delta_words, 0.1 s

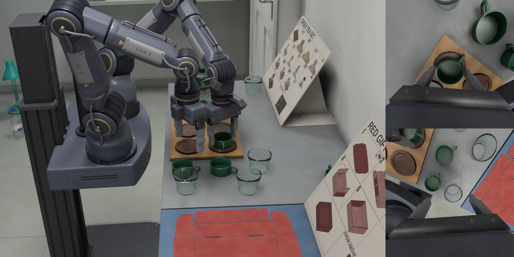R -34 719 1266, 0 100 0, 55 0 -84, 96. L 67 824 1461, 1 100 0, -85 0 -53, 74. Base. Camera 871, -2 48 88, 100 3 0

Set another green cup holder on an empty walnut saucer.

R right 1 L right 1 up 19 away 5 tipaway 0 B500500500
